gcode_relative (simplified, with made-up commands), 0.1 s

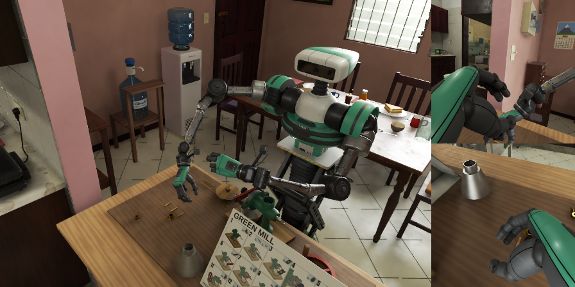R 562 -233 103, -18 55 -82, 98 13 -13, 33, tips 15 23 125, 24 71 126, 6 71 125, -10 40 66, -22 39 60. L 516 -138 322, -28 -81 -52, -65 56 -52, 30, tips 15 -24 125, 23 -69 126, 6 -70 126, -10 -40 66, -21 -39 60. Base. Camera 1264 553 1026, -62 -58 -52, -70 71 4

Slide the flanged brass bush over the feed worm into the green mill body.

T1 G91 G1 X8.9 Y-6.3 Z-2.2 A-3.2 B-1.6 C2.2 S32.9
T2 G91 G1 X0.0 Y0.0 Z0.0 A0.0 B0.0 C0.0 S29.9
